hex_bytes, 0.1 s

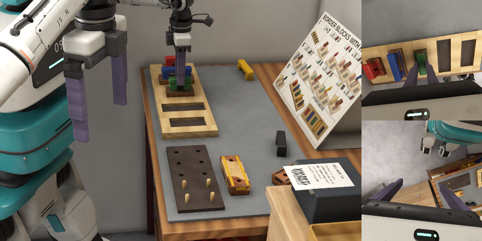R -131 437 769, 0 100 0, 36 0 93, 128. L 10 687 1448, 0 100 0, 13 0 -99, 24. Base. Camera 1591, 1 50 87, 100 -2 0

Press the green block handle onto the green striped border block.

8008008008008008000007FF80B81F800800800E47800800800
